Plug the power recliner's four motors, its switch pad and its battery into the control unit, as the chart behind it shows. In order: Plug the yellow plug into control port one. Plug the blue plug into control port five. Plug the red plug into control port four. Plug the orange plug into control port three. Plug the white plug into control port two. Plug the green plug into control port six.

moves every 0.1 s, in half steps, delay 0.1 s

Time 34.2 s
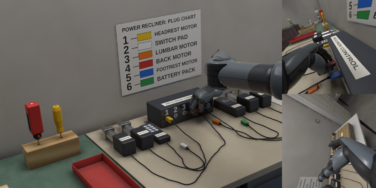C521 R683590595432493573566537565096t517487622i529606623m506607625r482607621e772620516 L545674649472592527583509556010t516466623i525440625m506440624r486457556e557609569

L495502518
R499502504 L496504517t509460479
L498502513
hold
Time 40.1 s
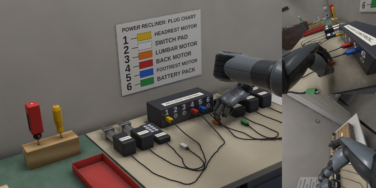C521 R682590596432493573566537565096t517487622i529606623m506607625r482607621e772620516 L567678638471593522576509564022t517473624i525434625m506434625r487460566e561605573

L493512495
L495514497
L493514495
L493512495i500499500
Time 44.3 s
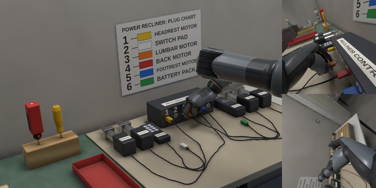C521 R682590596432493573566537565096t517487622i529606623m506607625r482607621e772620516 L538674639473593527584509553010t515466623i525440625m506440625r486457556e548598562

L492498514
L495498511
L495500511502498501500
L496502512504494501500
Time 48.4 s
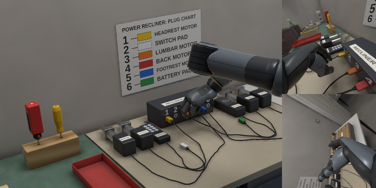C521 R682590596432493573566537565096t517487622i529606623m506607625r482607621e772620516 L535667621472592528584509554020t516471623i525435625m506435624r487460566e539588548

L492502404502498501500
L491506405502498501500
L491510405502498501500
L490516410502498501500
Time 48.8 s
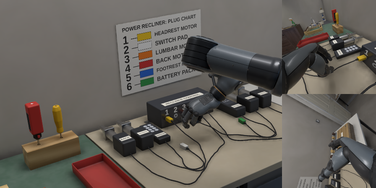C521 R682590596432493573566537565096t517487622i529606623m506607625r482607621e772620516 L534667603471591530583508555020t516471623i525435625m506435624r487460566e536582538

L490520417
L492524431499498502500
L495522452
L497520473
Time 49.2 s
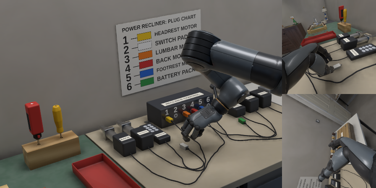C521 R682590596432493573566537565096t517487622i529606623m506607625r482607621e772620516 L532672585470590530583509556020t516471623i525435625m506435624r487460566e535576528

L498514489
L500508497500500500500
hold
hold
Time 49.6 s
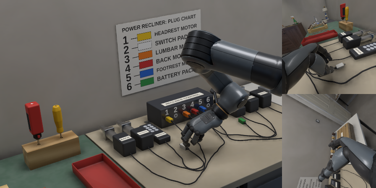C521 R682590596432493573566537565096t517487622i529606623m506607625r482607621e772620516 L532674583470590530583509556020t516471623i525435625m506435624r487460566e534576528

hold
L494504508497500498500
L487508518495500497500
R500500500 L483514527492498494500
L481522531490498493500
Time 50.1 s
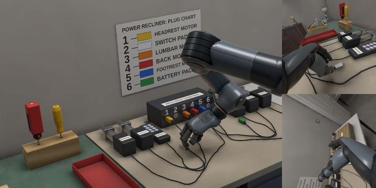C521 R682590596432493573566537565096t517487622i529606623m506607625r482607621e772620516 L530676586471592528582509556020t516471623i525435625m506435624r487460566e534578530

L484526526493500495500
L488526516497500498500
L494520508
L498512503
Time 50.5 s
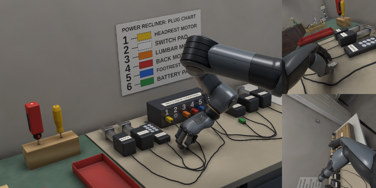C521 R682590596432493573566537565096t517487622i529606623m506607625r482607621e772620516 L527681591474594523582509556020t516471623i525435625m506435624r487460566e534582534

L499506502
hold
hold
hold
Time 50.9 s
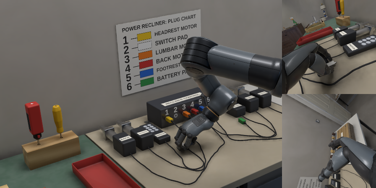C521 R682590596432493573566537565096t517487622i529606623m506607625r482607621e772620516 L527682591474594523582509556020t516471623i525435625m506435624r487460566e534583535

Lt500496500i500505500m500504500
hold
Li499506500
Lt500501500i500501499m500504500
Li500500499m500504500
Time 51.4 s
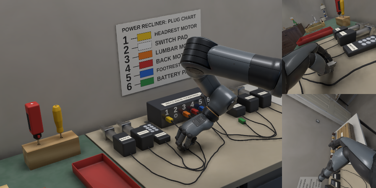C521 R682590596432493573566537565096t517487622i529606623m506607625r482607621e772620516 L527682591474594523582509556014t516469623i525439625m506438624r487460566e534583534

L502502501m500505500
R500500500 Lt501491498i500505499m500502499
Lt503475491i499513496m500509495r500500498
Lt505462482i498520492m500516491r500500497
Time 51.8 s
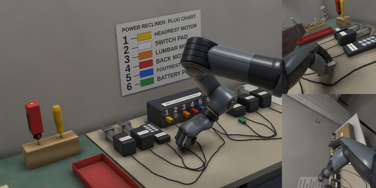C521 R682590596432493573566537565096t517487622i529606623m506607625r482607621e772620516 L527682591474594523582509556011t516468623i525440624m506440624r487460566e534583534

Lt506461480i498521491m500518490
L502494501r500500497
L500484500r500500497
L501466506t506465482m500517491
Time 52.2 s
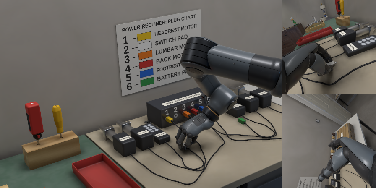C521 R682590596432493573566537565096t517487622i529606623m506607625r482607621e772620516 L527681591474594523582509556010t516466623i525440624m506440624r487459562e534582534

L506446519500502500500t505471487i499517493m500514493r500500497
L512440538502504501500t504473489i499516494m500513494
L517446559502506501500r500499497
L520464575500506500500
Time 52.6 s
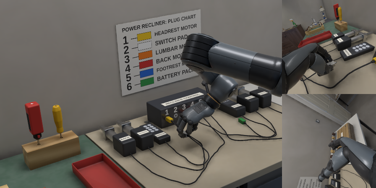C521 R683590595432493573566537565096t517487622i529606623m506607625r482607621e772620516 L529669599474593525584509554010t516467623i525440624m506440624r487459559e535580533

L522484587502506501500e512524555
L518504589502506501500t505470487i499517493m500514493r500499499e517532563
L514520588502506501500t506467484i498519492m500516492r500499499
L503534576t507463482i498521491m500517491r500499499
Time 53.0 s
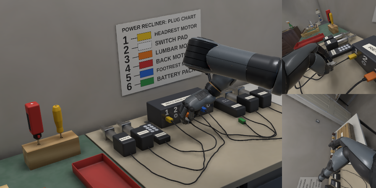C521 R683590596432493573566537565096t517487622i529606623m506607625r482607621e772620516 L533669618475593526586509550010t516467623i525441624m506440624r487458557e538587546

L492532567503502500500t507462480m500518490
L486526551i498521490
L487514532
L490504517
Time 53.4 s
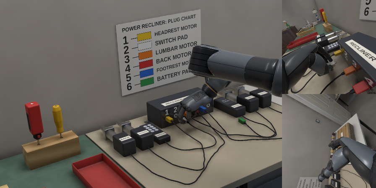C521 R682590596432493573566537565096t517487622i529606623m506607625r482607621e772620516 L531675630475593526586509550010t516466623i525441624m506441624r486457557e542594554

L494498508t506465482i498520491m500517491
L498500503t505471487i499517493m500513493r500499499
L499500502t505473489i499516494m500512494
hold
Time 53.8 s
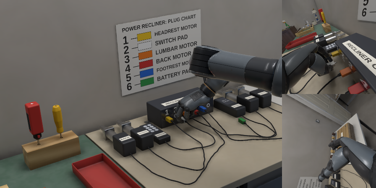C521 R682590596432493573566537565096t517487622i529606623m506607625r482607621e772620516 L530674631475593527586509550010t516467623i525441624m506440624r486457556e542594555

hold
L493498510
L489498519
L489500522
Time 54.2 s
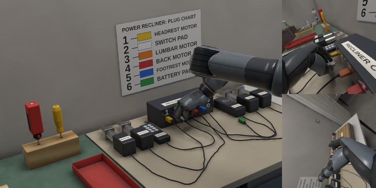C521 R682590596432493573566537565096t517487622i529606623m506607625r482607621e772620516 L529674633475593527586508550010t516467623i525441625m506441624r486456556e543595556

L489500519
L492500514
L495498511
L496500512502498501500
